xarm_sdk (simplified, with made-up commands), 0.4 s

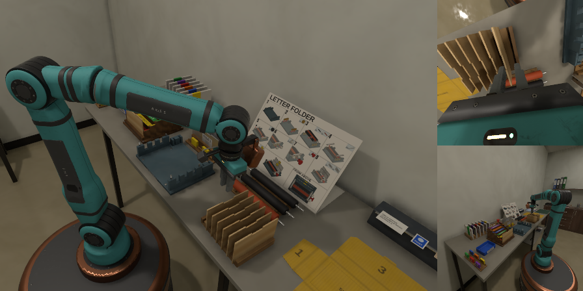R 340 -372 160, 0 1 -100, 17 99 1, 20. Camera -162 -809 802, 58 56 -59, 72 -69 6
arm.set_servo_cartesian([340.4, -372.1, 160.4, 179.3, 0.1, 170.2])
arm.set_gripper_position(152)

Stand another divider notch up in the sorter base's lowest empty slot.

arm.set_servo_cartesian([339.6, -390.2, 135.0, 179.7, 0.1, 171.2])
